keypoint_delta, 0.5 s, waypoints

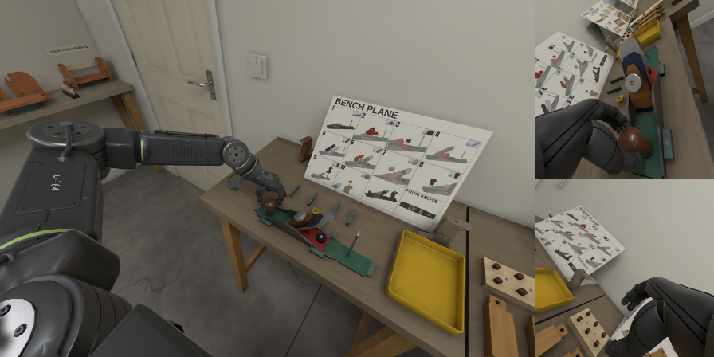R 529 338 65, 11 91 41, 25 -42 87, 52, tips 11 7 104, 18 72 105, 3 72 105, -8 31 50, -17 32 45. L 5 475 420, -2 100 0, -100 -2 -3, 30, tips 13 -18 104, 21 -62 105, 6 -61 105, -8 -33 51, -17 -33 47. Base. Camera 1380, 0 67 74, 100 0 0

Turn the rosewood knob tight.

R500500500501498504498502496t500500500r500500500l501500500 L499500500528502527478500473t501480494i498513497m500512496r500499497l500499497 B500500500
